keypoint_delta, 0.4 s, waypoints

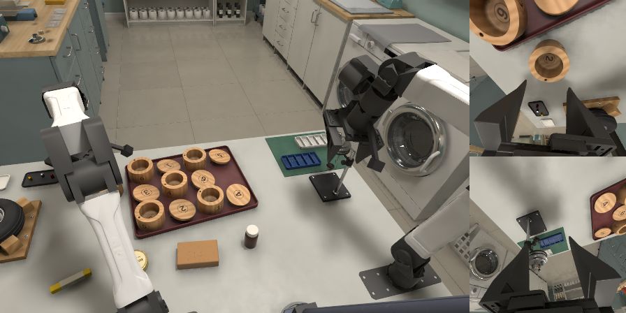R 303 481 539, -12 96 25, -99 -9 -12, 75. L -351 610 577, -18 98 5, -23 1 -97, 75. Camera 690, 4 67 74, 100 -6 0

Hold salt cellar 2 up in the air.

L516558502501499498501500498
